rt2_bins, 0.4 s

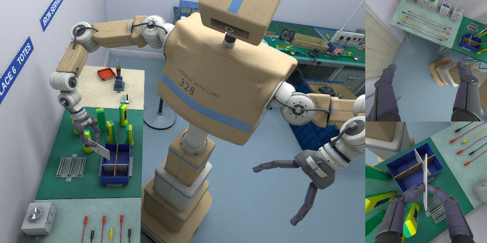R 321 -339 189, 1 47 -88, 99 11 7, 0, tips 0 -7 145, 0 6 146. L 279 338 566, 42 -27 -87, -44 -90 7, 126, tips 0 75 146, 0 -74 147. Base. Camera 669 205 1076, -61 -27 -74, -56 81 17

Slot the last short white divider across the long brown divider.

0 109 143 126 125 129 184 255 128 128 128 128 128 128 128 128 128 128 128 128 0 128 128 128 128 128 128 128 128 128
